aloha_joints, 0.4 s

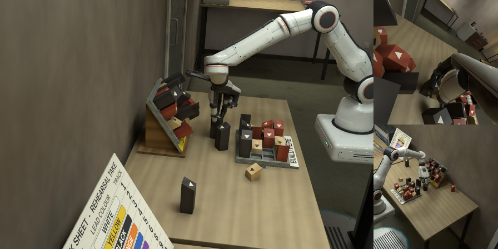R joints -13 36 86 -60 100 105, 626 8 100, 0 0 -100, -37 -93 0, 34, tips 21 38 176, 34 92 178, 9 93 178, -14 58 82, -31 58 74. Torso joints 508. Base. Camera 724 1580 814, 1 -90 -44, -100 -4 6
[-0.230, 0.624, 1.495, -1.053, 1.737, 1.830, 0.25, 0.021, 0.038, 0.176, 0.034, 0.092, 0.178, 0.009, 0.093, 0.178, -0.014, 0.058, 0.082, -0.031, 0.058, 0.074, 0.508, 0.000, 0.000, 0.000]

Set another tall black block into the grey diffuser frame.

[-0.233, 0.570, 1.490, -1.084, 1.805, 1.765, 0.14, 0.025, 0.075, 0.164, 0.031, 0.072, 0.172, 0.008, 0.076, 0.171, -0.015, 0.060, 0.080, -0.030, 0.059, 0.073, 0.508, 0.000, 0.000, 0.000]
